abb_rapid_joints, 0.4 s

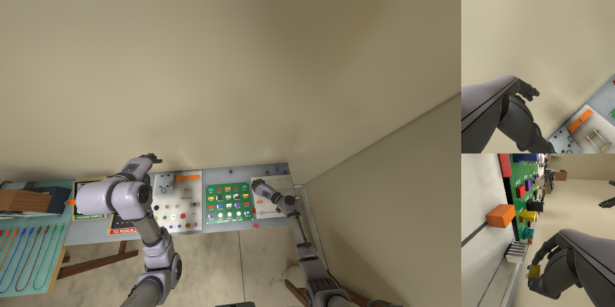R joints -12 8 88 84 -38 -150, 446 -187 58, 85 0 -53, 10 98 16, 11, tips 14 29 124, 22 64 125, 5 45 63, -12 43 55, -28 40 51. L joints 8 -1 139 2 -106 -9, 427 265 373, 7 6 -100, -99 15 -5, 96, tips 15 12 123, 26 -105 124, 5 -106 125, -16 -106 122, -40 -102 103. Torso joints 738. Base. Head -6 64. Camera 221 -6 930, 43 -4 -90, -10 -100 0
T_ROB_R: MoveAbsJ [-11.7,8.0,87.7,84.3,-37.5,-149.7], vmax, fine, tool0;
T_ROB_R: g_MoveTo 10.8;
T_ROB_R: Set_thumb [14.2,28.7,124.1];
T_ROB_R: Set_index [22.0,64.4,125.4];
T_ROB_R: Set_middle [5.0,44.5,62.7];
T_ROB_R: Set_ring [-11.8,43.4,55.4];
T_ROB_R: Set_little [-27.7,39.9,50.9];
T_ROB_L: MoveAbsJ [7.9,-1.0,138.7,1.6,-106.3,-9.3], vmax, fine, tool0;
T_ROB_L: g_MoveTo 96.0;
T_ROB_L: Set_thumb [15.0,12.2,123.0];
T_ROB_L: Set_index [25.9,-105.4,124.4];
T_ROB_L: Set_middle [5.0,-106.2,125.3];
T_ROB_L: Set_ring [-16.1,-106.3,121.7];
T_ROB_L: Set_little [-39.7,-101.9,103.2];
Set_torso [738.0];
Set_base [0.0,0.0,0.0];
Set_head [-5.7,64.3];

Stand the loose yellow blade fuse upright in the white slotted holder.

T_ROB_R: MoveAbsJ [-9.1,8.5,80.6,92.1,-38.3,-160.4], vmax, fine, tool0;
T_ROB_R: g_MoveTo 0.0;
T_ROB_R: Set_thumb [18.3,43.6,120.1];
T_ROB_R: Set_index [21.0,50.4,121.4];
T_ROB_R: Set_middle [5.0,44.6,62.6];
T_ROB_R: Set_ring [-11.6,43.5,55.4];
T_ROB_R: Set_little [-27.5,39.9,50.9];
T_ROB_L: MoveAbsJ [7.9,-0.9,138.7,1.7,-106.4,-9.2], vmax, fine, tool0;
T_ROB_L: Set_thumb [15.0,11.9,123.1];
T_ROB_L: Set_little [-39.5,-102.2,103.5];
Set_base [-0.1,0.0,0.0];
